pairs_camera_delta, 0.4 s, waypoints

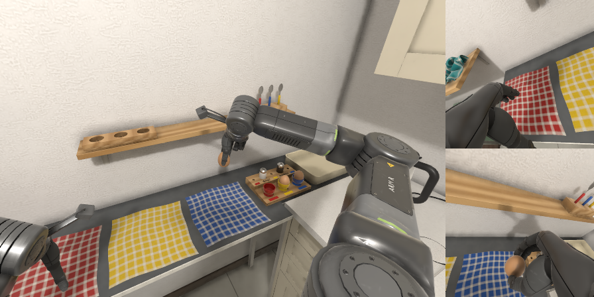R 7 28 663, -21 83 51, 13 -49 86, 34, tips 15 20 124, 24 70 125, 6 70 125, -10 42 57, -22 42 52. L -383 271 459, 0 87 50, 75 33 -57, 96, tips 15 12 123, 21 -106 124, 4 -106 125, -13 -107 122, -28 -104 102. Base. Head -49 30. Camera 599, 0 -87 -50

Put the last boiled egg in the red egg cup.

R: position x=+129 y=+35 z=+75 rotation rx=-0.1 ry=+0.0 rz=+0.1 grip=-15 thumb thumb_x=+0 thumb_y=+8 thumb_z=-1 index index_x=-1 index_y=-4 index_z=-1 middle middle_x=+0 middle_y=-3 middle_z=-1 ring ring_x=+0 ring_y=-1 ring_z=+1 little little_x=+0 little_y=+0 little_z=+0 | L: position x=+0 y=+0 z=+0 rotation rx=+0.1 ry=+0.0 rz=+0.0
